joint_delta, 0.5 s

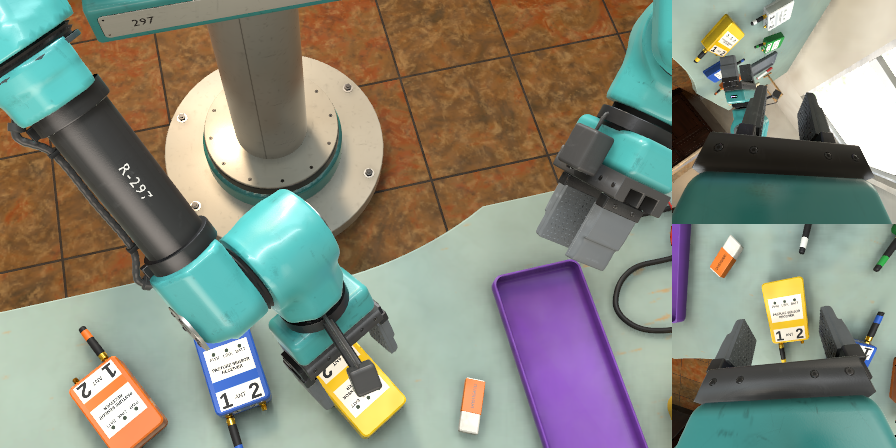R joints -11 52 87 150 -18 4, 724 16 94, 45 24 -86, 48 -88 1, 80. L joints 2 27 95 54 27 -150, 691 225 263, 62 -57 -54, 71 12 70, 40. Camera 872 -30 883, -36 8 -93, 21 98 0

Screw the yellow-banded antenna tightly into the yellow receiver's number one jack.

R495460526517485486500 L500500500500499500500
